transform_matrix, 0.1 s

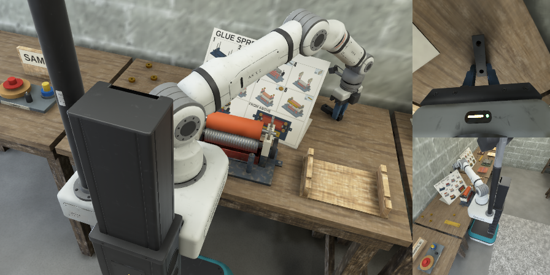R 629 -433 20, 0 0 -100, 79 -61 0, 24. Base. Camera -502 -228 794, 72 19 -67, 31 -95 6
matrix: 0.609 0.793 0.002 0.629 0.793 -0.609 0.002 -0.433 0.003 0.000 -1.000 0.020; gripper: 0.024
base: 0.000 0.000 0.000

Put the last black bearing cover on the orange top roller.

gripper: 0.010
